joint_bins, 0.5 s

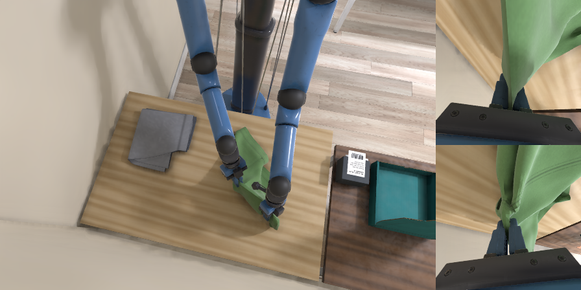R joints -37 28 53 7 -53 -20, 562 175 142, 32 37 -87, -80 60 -4, 10. L joints 12 24 59 -1 -62 46, 646 336 127, 36 9 -93, -79 55 -26, 9. Torso joints 837. Base. Camera 801 199 1280, -30 -14 -94, -36 93 -2

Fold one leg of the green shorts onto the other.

128 127 130 128 127 128 16 128 128 130 128 127 128 21 102 128 128 128
